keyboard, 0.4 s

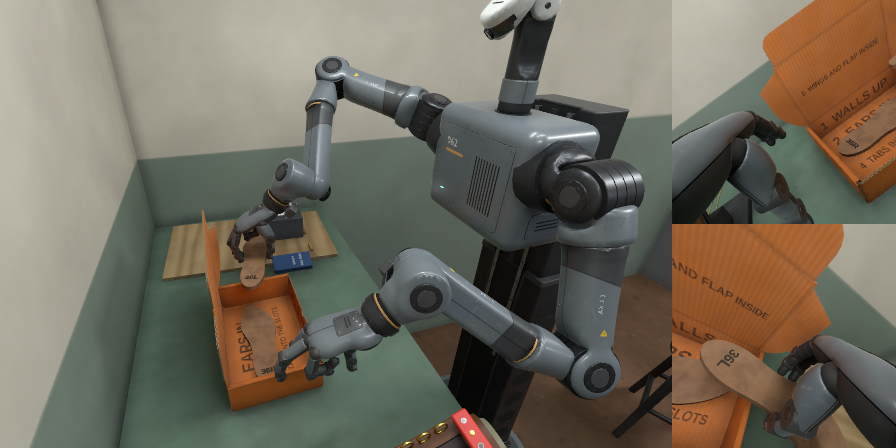R -193 507 755, 1 100 0, -100 1 -7, 53, tips 16 11 124, 26 79 125, 6 81 125, -14 43 56. L -21 491 411, -23 97 4, 95 21 24, 96, tips 16 13 122, 29 -105 124, 6 -107 124, -13 -40 67. Base. Camera 1495, 1 48 87, 100 -2 0

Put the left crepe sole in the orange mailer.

R> d29 f5 s88 q8 x15 L> x1
